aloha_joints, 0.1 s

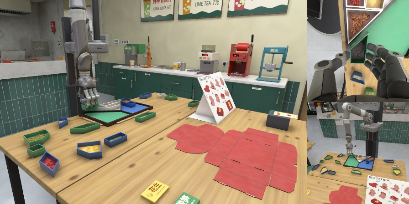R joints 17 55 2 125 47 -2 -82, 432 -96 85, 2 1 -100, 94 33 2, 44, tips 0 -34 176, 30 33 178, 0 33 178, -30 33 178. Torso joints 977. Base. Camera 1636 -419 448, -79 54 -28, 56 83 2
[0.304, 0.954, 0.040, 2.185, 0.822, -0.029, -1.425, 0.29, 0.000, -0.034, 0.176, 0.030, 0.033, 0.178, 0.000, 0.033, 0.178, -0.030, 0.033, 0.178, 0.977, 0.000, 0.000, 0.000]

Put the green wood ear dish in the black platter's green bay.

[0.316, 0.955, 0.050, 2.186, 0.821, -0.037, -1.425, 0.19, 0.000, -0.025, 0.173, 0.030, 0.027, 0.177, 0.000, 0.028, 0.177, -0.030, 0.027, 0.177, 0.977, 0.000, 0.000, 0.000]
